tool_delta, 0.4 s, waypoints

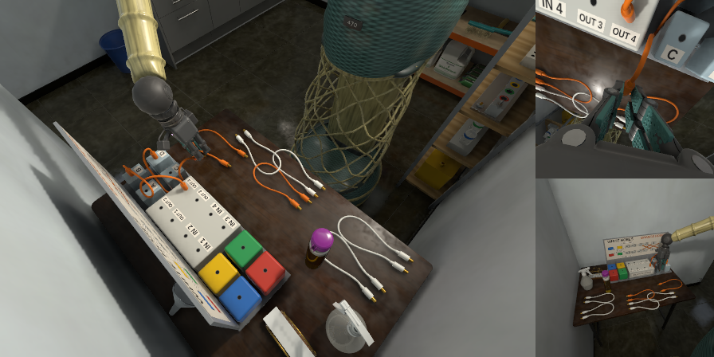R -236 660 494, 21 98 3, -74 14 66, 15. Base. Camera 801, -3 86 51, 100 4 0

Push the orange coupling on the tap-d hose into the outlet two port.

R573476435492556499485 B500500500
